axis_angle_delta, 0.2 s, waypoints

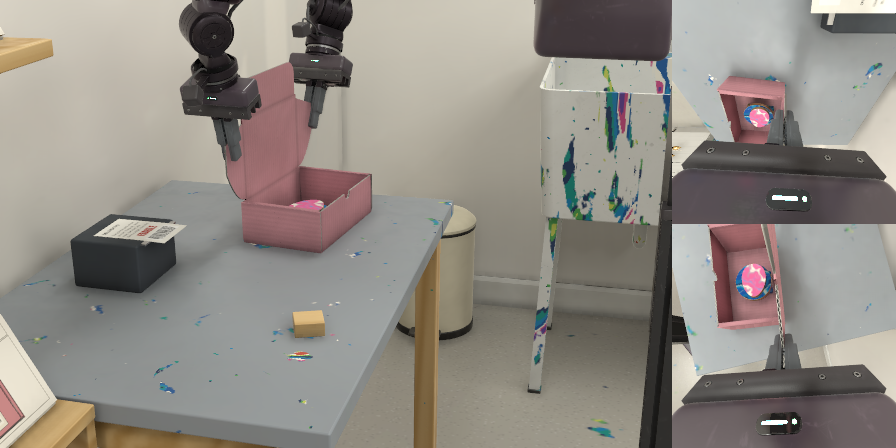R 570 -173 144, 4 45 -89, 100 -10 0, 2. L 591 116 163, -1 -27 -96, 100 -4 0, 2. Base. Camera -66 1453 576, 32 -88 -34, -94 -34 -2

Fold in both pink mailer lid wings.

right position: -0.8 0.1 0.0; rotation: 0.00 0.01 -1.00 8.5; gripper: 0.0
left position: -0.5 -0.1 -0.1; rotation: 0.00 0.01 1.00 8.5; gripper: 0.0
base: 0.0 0.0 0.0
